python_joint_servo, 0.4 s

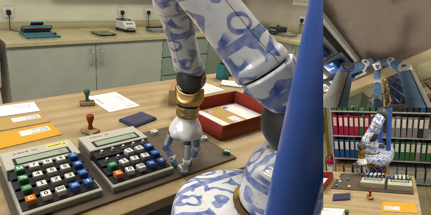R joints -42 40 -51 134 63 35 85, 384 -12 24, 0 1 -100, -81 -59 -1, 22, tips 0 -19 146, 16 9 146, -17 10 147. Torso joints 531. Base. Camera -241 437 487, 80 -48 -36, -49 -87 6
arm.servo_j([-0.738, 0.703, -0.887, 2.343, 1.103, 0.606, 1.482])
arm.gripper.move(0.022)
arm.move_thumb(0.000, -0.019, 0.146)
arm.move_index(0.016, 0.009, 0.146)
arm.move_middle(-0.017, 0.010, 0.147)
torso.move(0.531)
base.move(0.000, 0.000, 0.000)

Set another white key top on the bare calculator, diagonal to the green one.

arm.servo_j([-0.787, 0.659, -0.937, 2.337, 1.009, 0.632, 1.488])
arm.gripper.move(0.005)
arm.move_thumb(0.000, -0.013, 0.143)
arm.move_index(0.010, 0.006, 0.144)
arm.move_middle(-0.010, 0.006, 0.143)
